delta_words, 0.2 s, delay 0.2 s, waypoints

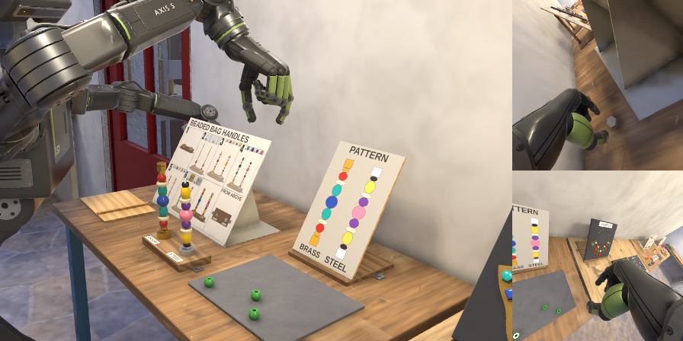R 19 147 865, -1 100 0, 97 1 -24, 20, tips 15 22 125, 15 72 125, 6 43 73, -10 40 66, -21 39 59. L -108 494 1652, 2 100 1, -64 0 76, 20, tips 15 -23 124, 15 -72 125, 6 -43 74, -10 -40 67, -22 -39 60. Base. Camera 547, 0 27 96, 100 -2 0

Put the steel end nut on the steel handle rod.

R right 1 away 1 open 1t500500500i500500500m500500500r500500500l500500500 L left 2 down 6 near 2 ccw 1 close 1t500499500i500500500m500500500r500500499l500500500 B500500500
